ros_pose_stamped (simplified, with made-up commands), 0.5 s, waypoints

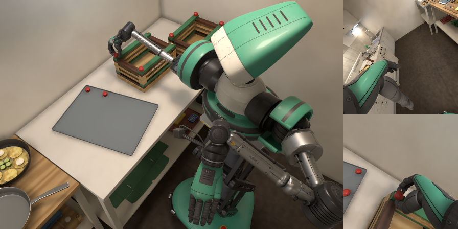R 69 -800 179, 4 0 -100, 19 -98 0, 24, tips 15 28 124, 23 68 125, 6 66 124, -10 43 56, -22 42 51. L 409 198 450, 0 1 -100, -87 -50 0, 96, tips 15 12 123, 21 -106 124, 4 -106 125, -13 -107 122, -28 -104 102. Base. Camera 674 420 1244, -40 -49 -77, -76 65 -3
right_pose: {position: {x: 0.0690, y: -0.8005, z: 0.1790}, orientation: {x: 0.995, y: 0.096, z: 0.021, w: 0.000}}
right_gripper: {position: 0.0236}
right_thumb: {thumb_x: 0.0149, thumb_y: 0.0285, thumb_z: 0.1239}
right_index: {index_x: 0.0233, index_y: 0.0679, index_z: 0.1252}
right_middle: {middle_x: 0.0065, middle_y: 0.0662, middle_z: 0.1243}
right_ring: {ring_x: -0.0099, ring_y: 0.0426, ring_z: 0.0557}
right_little: {little_x: -0.0218, little_y: 0.0418, little_z: 0.0508}
left_pose: {position: {x: 0.4089, y: 0.1982, z: 0.4505}, orientation: {x: -0.865, y: 0.502, z: 0.004, w: 0.004}}
left_gripper: {position: 0.0960}
left_thumb: {thumb_x: 0.0151, thumb_y: 0.0120, thumb_z: 0.1231}
left_index: {index_x: 0.0211, index_y: -0.1057, index_z: 0.1242}
left_middle: {middle_x: 0.0040, middle_y: -0.1063, middle_z: 0.1253}
left_ring: {ring_x: -0.0125, ring_y: -0.1069, ring_z: 0.1216}
left_little: {little_x: -0.0281, little_y: -0.1044, little_z: 0.1022}
base: {forward: 0.0000, left: 0.0000, turn_left: 0.000}

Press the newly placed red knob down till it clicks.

right_pose: {position: {x: 0.0709, y: -0.8008, z: 0.1872}, orientation: {x: 0.995, y: 0.096, z: 0.001, w: -0.001}}
right_gripper: {position: 0.0301}
right_thumb: {thumb_x: 0.0148, thumb_y: 0.0236, thumb_z: 0.1239}
right_index: {index_x: 0.0233, index_y: 0.0702, index_z: 0.1253}
right_middle: {middle_x: 0.0064, middle_y: 0.0693, middle_z: 0.1253}
right_ring: {ring_x: -0.0099, ring_y: 0.0406, ring_z: 0.0617}
right_little: {little_x: -0.0219, little_y: 0.0407, little_z: 0.0549}
left_pose: {position: {x: 0.4090, y: 0.1983, z: 0.4505}, orientation: {x: -0.865, y: 0.502, z: 0.004, w: 0.004}}
